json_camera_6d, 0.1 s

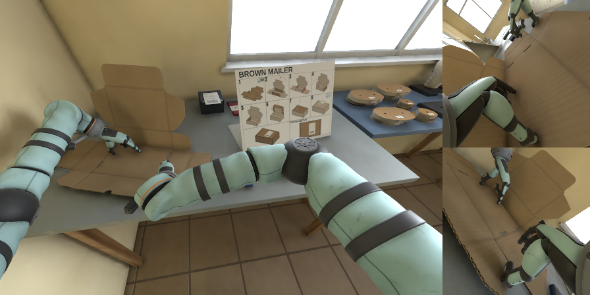R -167 104 512, -8 50 87, -20 -86 47, 27, tips 14 12 90, 13 67 91, 5 37 63. L -361 17 605, 0 64 77, -99 12 -11, 58, tips 11 10 102, 13 -83 105, 5 -37 62. Base. Head -3 30. Camera 454, 1 -71 -70
{"right": {"position": [-0.167, 0.104, 0.512], "rotation": [-0.977, 0.134, -0.163, -0.197, -0.858, 0.475], "gripper": 0.027, "thumb": [0.014, 0.012, 0.090], "index": [0.013, 0.067, 0.091], "middle": [0.005, 0.037, 0.063]}, "left": {"position": [-0.361, 0.017, 0.605], "rotation": [0.160, 0.756, -0.635, -0.987, 0.120, -0.106], "gripper": 0.058, "thumb": [0.011, 0.010, 0.102], "index": [0.013, -0.083, 0.105], "middle": [0.005, -0.037, 0.062]}, "base": [0.000, 0.000, 0.000], "head": [-0.052, 0.520]}

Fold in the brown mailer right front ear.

{"right": {"position": [-0.167, 0.106, 0.519], "rotation": [-0.976, 0.148, -0.161, -0.207, -0.859, 0.468], "gripper": 0.027, "thumb": [0.014, 0.012, 0.090], "index": [0.013, 0.066, 0.091], "middle": [0.005, 0.036, 0.062]}, "left": {"position": [-0.363, 0.031, 0.617], "rotation": [0.162, 0.747, -0.645, -0.987, 0.114, -0.115], "gripper": 0.043, "thumb": [0.017, 0.005, 0.103], "index": [0.015, -0.074, 0.107], "middle": [0.005, -0.036, 0.063]}, "base": [0.000, 0.000, 0.000], "head": [-0.055, 0.520]}
